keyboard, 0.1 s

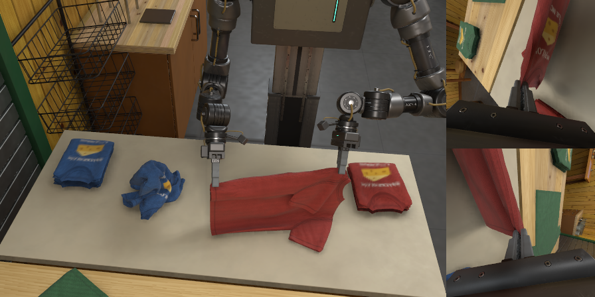R -29 1008 903, -1 69 -72, 10 -72 -69, 4. L 362 1007 954, -11 76 -64, -11 63 77, 4. Base. Camera 1205, 0 69 72, 100 0 0

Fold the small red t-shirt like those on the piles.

R> a1 f7 w8 x3 L> a1 f8 w6 i1 x3
